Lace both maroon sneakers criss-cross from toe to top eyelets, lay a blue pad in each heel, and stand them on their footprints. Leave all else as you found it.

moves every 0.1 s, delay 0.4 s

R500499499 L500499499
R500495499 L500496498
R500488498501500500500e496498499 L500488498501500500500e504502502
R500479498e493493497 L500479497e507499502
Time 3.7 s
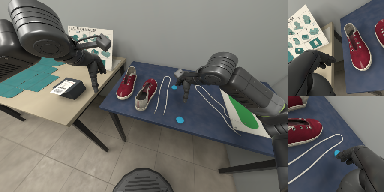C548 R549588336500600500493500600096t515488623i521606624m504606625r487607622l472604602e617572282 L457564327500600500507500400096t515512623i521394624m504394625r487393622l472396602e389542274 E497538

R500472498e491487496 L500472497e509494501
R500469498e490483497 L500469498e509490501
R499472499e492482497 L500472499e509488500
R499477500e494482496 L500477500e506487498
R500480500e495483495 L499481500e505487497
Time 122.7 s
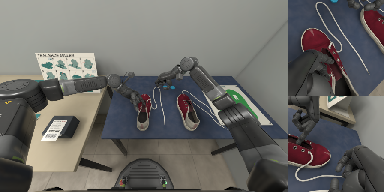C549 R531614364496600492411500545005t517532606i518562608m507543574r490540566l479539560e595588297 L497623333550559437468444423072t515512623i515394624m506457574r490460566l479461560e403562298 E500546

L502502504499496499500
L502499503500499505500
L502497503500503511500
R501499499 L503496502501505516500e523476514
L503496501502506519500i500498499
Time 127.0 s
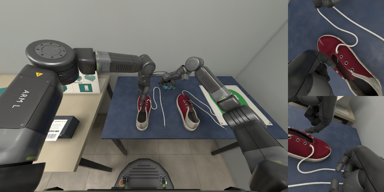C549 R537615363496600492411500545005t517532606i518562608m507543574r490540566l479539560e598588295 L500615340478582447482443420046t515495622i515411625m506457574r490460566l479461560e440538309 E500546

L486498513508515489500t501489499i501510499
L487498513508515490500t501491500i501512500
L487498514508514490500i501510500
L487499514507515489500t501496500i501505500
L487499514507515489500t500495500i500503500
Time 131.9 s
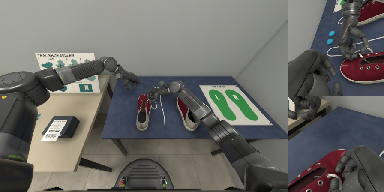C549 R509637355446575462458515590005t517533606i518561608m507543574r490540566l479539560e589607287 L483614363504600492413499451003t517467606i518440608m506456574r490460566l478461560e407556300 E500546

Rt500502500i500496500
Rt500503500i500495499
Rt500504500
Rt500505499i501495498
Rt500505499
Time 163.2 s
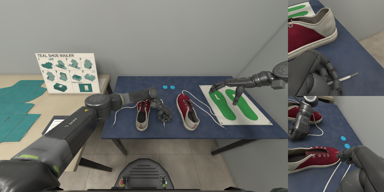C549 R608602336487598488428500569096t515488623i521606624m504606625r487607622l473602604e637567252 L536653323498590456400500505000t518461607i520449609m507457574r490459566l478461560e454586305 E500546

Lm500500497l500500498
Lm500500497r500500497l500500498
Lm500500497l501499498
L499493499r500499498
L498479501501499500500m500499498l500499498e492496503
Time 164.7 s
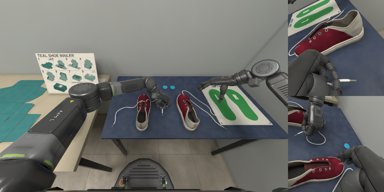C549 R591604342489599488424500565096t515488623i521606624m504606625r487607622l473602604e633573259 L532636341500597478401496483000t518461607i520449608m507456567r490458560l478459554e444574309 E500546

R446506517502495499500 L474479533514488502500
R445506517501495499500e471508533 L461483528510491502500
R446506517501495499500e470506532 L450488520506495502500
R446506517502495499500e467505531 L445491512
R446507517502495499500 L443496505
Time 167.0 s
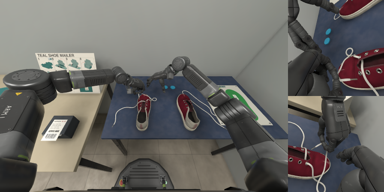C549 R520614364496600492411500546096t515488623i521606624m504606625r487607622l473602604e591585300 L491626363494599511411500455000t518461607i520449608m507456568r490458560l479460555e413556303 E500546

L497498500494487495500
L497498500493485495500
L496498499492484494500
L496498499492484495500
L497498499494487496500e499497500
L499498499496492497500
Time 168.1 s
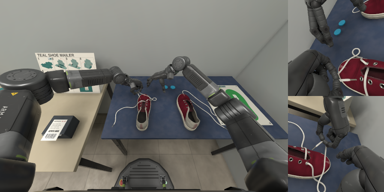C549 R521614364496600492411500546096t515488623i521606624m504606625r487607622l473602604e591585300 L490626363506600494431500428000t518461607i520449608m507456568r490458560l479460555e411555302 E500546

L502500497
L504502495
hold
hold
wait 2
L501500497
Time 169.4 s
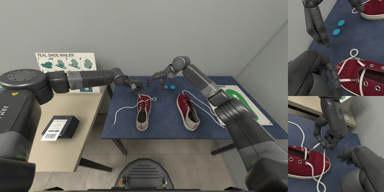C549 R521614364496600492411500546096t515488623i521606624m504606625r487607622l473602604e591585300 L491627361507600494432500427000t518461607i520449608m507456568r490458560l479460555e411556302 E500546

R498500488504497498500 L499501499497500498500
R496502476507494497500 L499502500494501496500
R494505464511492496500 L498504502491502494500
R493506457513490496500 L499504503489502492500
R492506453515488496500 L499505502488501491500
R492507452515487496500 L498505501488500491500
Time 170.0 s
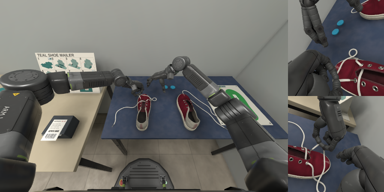C549 R520614363497600493410500545096t515488623i521606624m504606625r487607622l473602604e592585300 L492628360507599492432500427000t518461607i520449608m507456568r490458560l479460555e411557302 E500546

R492507452515488496500 L498504500491499493500
R492507452515488495500e517505482 L498502500493499495500
R492509452515488495500
R493512458514489495500
R496522476510492497500 L500500499
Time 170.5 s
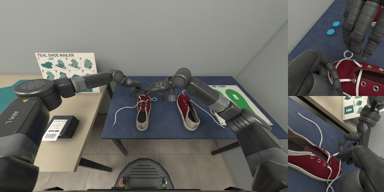C549 R517617343502599517404497528096t515488623i521606624m504606625r487607622l473602604e603591290 L491631361520594474430496429000t518461607i520449608m507456568r490458560l479460555e412566302 E500546

R499531497505495499500 L500500500
R501532509
R501526511
R501521509
R501518508 L500499498500500499500
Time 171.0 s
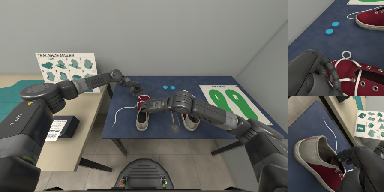C549 R515624324504591541400500509096t515488623i521606624m504606625r487607622l473602604e609595282 L491631361525592469430494429000t518461607i520449608m507456568r490458560l479460555e413569302 E500546

R500511505 L501501497498500499500
R500504501 L502503496496499498500
Rl499502499 L502504496494498497500
R501500499500501499500m499500501 L501504496493496496500
Rl499502499 L501504496494496497500e501502500
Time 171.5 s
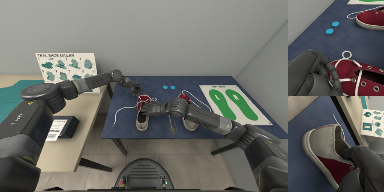C549 R515637329503591542400500507096t515488623i521606624m504606625r487607622l473602603e608599279 L491632361525592469430495429000t518461607i520449608m507456568r490458560l479460555e413569302 E500546

L502503495
R500499500 L503501495502500502500
L504500494507502504500
Ri500499500l501499500 L504499493512502507500
L505499492514503509500
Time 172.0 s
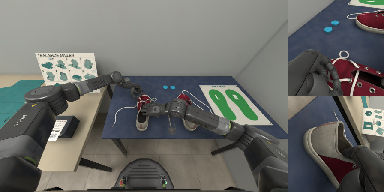C549 R515638330503591542400500508096t515488623i521606624m504607626r487607622l472605602e608600279 L492634360531587461433491426000t518461607i520449608m507456568r490458560l479460555e414572302 E500546

L506499493513503511500
Ri500501500m500500499l500499501 L506499493510504512500
L505499494508503511500
L504499496506503508500
Rl500501500
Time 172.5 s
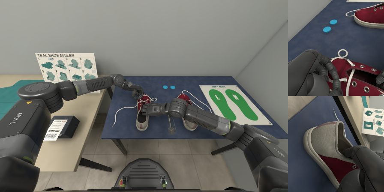C549 R515638330504591542400500508096t515488623i521605624m504607626r487607622l472604602e608600279 L494635357522593472432495427000t518461607i520449608m507456568r490458560l479460555e412567302 E500546

Rm501500500 L500499499501501502500
Ri500499500
hold
Rm500500501
hold
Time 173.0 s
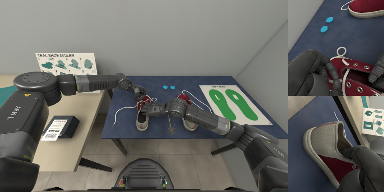C549 R515638330503591542400500508096t515488623i521607624m504606625r487607622l472604602e608600279 L495635356506598484429493430000t518461607i520449608m507456568r490458560l479460555e415559305 E500546

Lt499499498i499501498m500500501r500501501l500500501
Lt499503499i499495499m500501503r500500502l500500502
Rl499502499 Lt499506500i498491500m500500505r499499503l500502503
Li499491500m500500502r499499503l501502503
Li499494500m499500502r500500502l500501502
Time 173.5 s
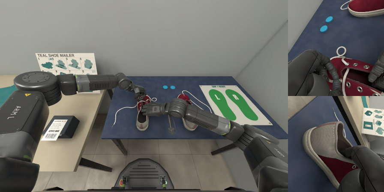C549 R515638330503591542400500508096t515488623i521605624m504606625r487607622l472604603e608600279 L495635356505599484429492430000t518461607i520449608m507456568r490458560l479460555e415559305 E500546

Rl501500500 Lm499500502
Rl501499501 Lr500501501l500499501
L499498499t500501500m500500501
Rm500499499 L497491501r500501501
L494481505r500501501e496490499
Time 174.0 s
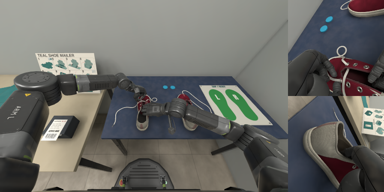C549 R515638330504591542400500508096t515488623i521605624m504607626r487607622l471606602e608600279 L496635356505598484429492430004t517467607i518439608m507456572r490458564l479462558e415559305 E500546

L483473508502504499500e487489495
L470469510504510499500
L459467511505514499500
Rm500499501 L455467511506516499500
L461473509505514499500
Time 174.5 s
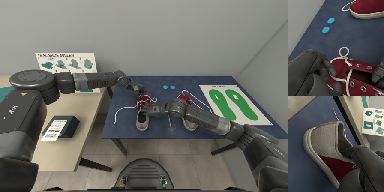C549 R515638330504591542400500508096t515488623i521605624m504606625r487607622l472604602e608600279 L494631357506599484429493430005t517468607i518438608m506456574r490460566l479461559e414557304 E500546

Rm500500501 L471480506504511499500
L484488504
L494494501501503500500
Rm500501500
hold
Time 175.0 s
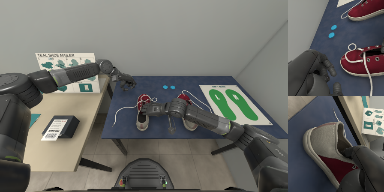C549 R515638330504591542400500508096t515488623i521605624m504605625r487607622l472604602e608600279 L475616362505600491415499448005t517468607i518438608m506456574r490460566l479461559e403556298 E500546

hold
R500494497
R500489494
R500486493m500501499
R499486493
R499482493
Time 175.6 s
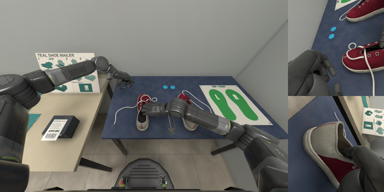C549 R515638330504591542400500508096t515488623i521605624m504606626r487607622l472604602e608600279 L472614363505600493413500452005t517468607i518438608m506456574r490460566l479461559e401556297 E500546

R499477493m500499500
R500467497498501501500
R501462504495504502500
R503468521490508503500
R505482536486510504500
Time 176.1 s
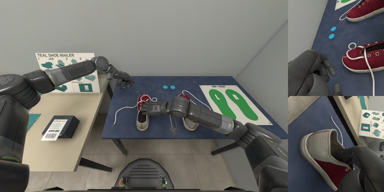C549 R515631327504591542400500508096t515488623i521605624m504607625r487607622l472604602e609598280 L472614363504600493413500451005t517468607i518438608m506456574r490460566l479461559e401556297 E500546

R507490545485512505500
R507492546485512505500
R508492545485512504500
R508492545485512504500
R507493543486511505500
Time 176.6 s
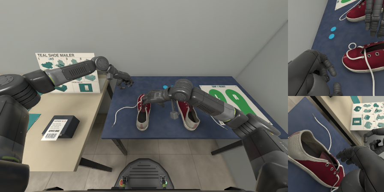C549 R516618336503596527402498519096t515488623i521606624m504606625r487607622l472604602e607592287 L472614363504600493413500451005t517468607i518438608m506456574r490460566l479461559e401556297 E500546

R507494540487511505500
R506495530490508503500
R504496519494506502500
R502497508497503501500
R501498503
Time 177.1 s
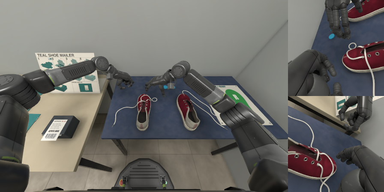C549 R519615357499600501408498539096t515488623i521606624m504606625r487607622l472604602e597587296 L472614363504600493413500451005t517468607i518438608m506456574r490460566l479461559e401556296 E500546

hold
hold
hold
Rm500499500
Ri498500500m500484499r500493501l500498501
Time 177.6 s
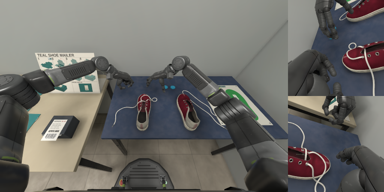C549 R520614364496600492411500545096t515488623i521606624m504606625r487607622l472604602e591585301 L472614363504600493413500451005t517468607i518438608m506456574r490460566l479461559e400556296 E500546

Ri496500500m500453485r500466497l501482506
Ri495500500m501445466r502439472l505450499
Ri496500500m502458454r503444447l507438473
Rm502482464r503470453l505457455
Rm501495482r501494474
Rl500499480
Rr500500498l501500496
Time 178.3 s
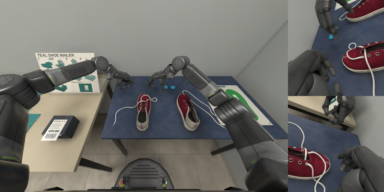C549 R520614364496600492411500545081t515488623i517606624m504562610r487570617l474582608e591585300 L472614363504600493413500451005t517468607i518438608m506456574r490460566l479461559e401556296 E500546

R500499497499501500500r500501497l500500496
R499499495497504501500r500501497
R498499491493508501500r500500498l500500498
R497499487490511502500r500500499
R496499484488513502500
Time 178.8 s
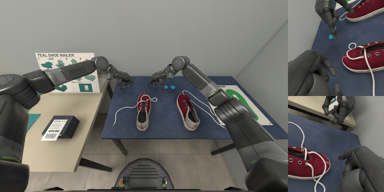C549 R520614364496600492411500545072t515488623i515606624m506544575r490540570l479539562e591585300 L472614363504600493413500451005t517468607i518438608m506456574r490460566l479461559e401556296 E500546

R495500483487515503500
R495500483486515503500
R495500483486515503500e505502496
R496500483486515503500
R496500483486516503500
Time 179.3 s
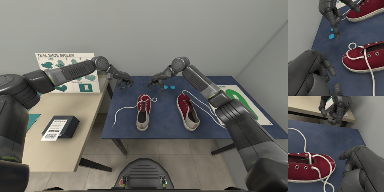C549 R519614359492598480418505557072t515488623i515606624m506544575r490540567l479539560e592586299 L472614363504600493413500451005t517468607i518438608m506456574r490460566l479461559e401556296 E500546

R496500482486515503500
R496500483487515503500
R496500483487515503500
R495500482486515503500
R495500482486515503500
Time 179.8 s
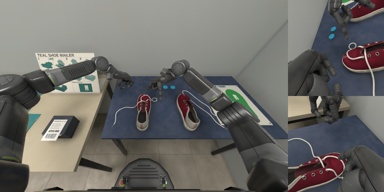C549 R516614350480590461435517574072t515488623i515606624m506544575r490540567l479539560e594588297 L472614363504600493413500451005t517468607i518438608m506456574r490460566l479461559e401556296 E500546

R496500482486515502500
R496501482486515502500
R496501482487515503500
R495502482487514503500
R493504483487514503500
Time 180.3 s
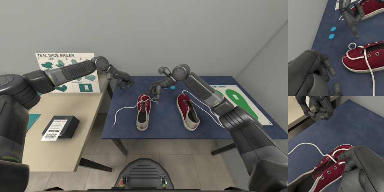C549 R513614342464578449455534583072t515488623i515606624m506544575r490540567l479539560e597591294 L472614363504600493413500451005t517468607i518438608m506456574r490460566l479461559e401556296 E500546

R491509487490511502500
R488515494495506501500
R488515498
R493508500
R498502499500500500500
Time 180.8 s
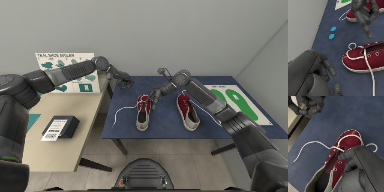C549 R510615333447563443474552582072t515488623i515606624m506544575r490540567l479539560e600595290 L472614363504600493413500451005t517468607i518438608m506456574r490460566l479461559e401556296 E500546

R501499499
hold
hold
hold
R497503500
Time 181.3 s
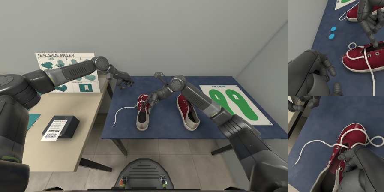C549 R506620331443560443478556580072t515488623i515606624m506544575r490540567l479539560e598598289 L472614363504600493413500451005t517468607i518438608m506456574r490460566l479461559e401556296 E500546

R493508501
R491511500500500501500
R491511501
R492510502500501501500
R494508503499502501500
R497505504499504502500
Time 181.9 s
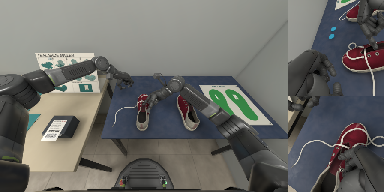C549 R504622332443560443478556580072t515488623i515606624m506544575r490540567l479539560e596599289 L472614363504600493413500451005t517468607i518438608m506456574r490460566l479461559e401556296 E500546

R499501505499504501500
R500500504499501496500
R499498503499498489500
R498496502499496484500
R498495501498495481500
